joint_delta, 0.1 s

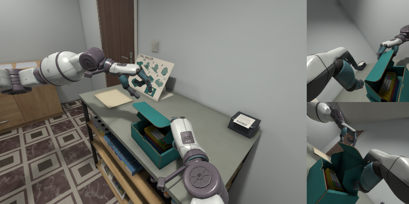R joints 45 53 -38 110 117 -14 -69, 717 -131 143, 56 54 -62, 32 56 77, 22, tips 21 29 153, 22 88 155, 9 54 91. L joints 64 49 -43 119 57 -41 9, 712 71 240, 39 -38 -84, -57 62 -54, 26, tips 21 -25 153, 22 -90 155, 9 -54 93. Torso joints 498. Base. Camera 347 -378 509, 61 63 -48, 74 -67 5

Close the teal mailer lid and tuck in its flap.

R498497503498502497496498t500501500i500498500m500500500 L564425478531382254688499t500499500i500500500m500500500 B500500500
